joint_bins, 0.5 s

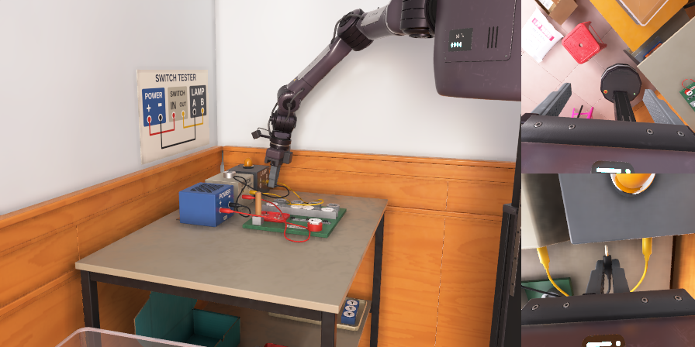R joints 93 94 -145 65 -31 16 113, 239 -729 52, 13 -11 -98, -66 -76 0, 11. L joints 155 22 -140 91 -77 57 138, 487 202 522, 0 0 -100, 0 -100 0, 110. Torso joints 841. Base. Camera 814 724 413, -34 -92 -21, -94 34 0

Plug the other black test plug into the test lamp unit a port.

125 121 121 123 137 134 135 0 128 128 128 128 128 128 128 255 128 128 128 128
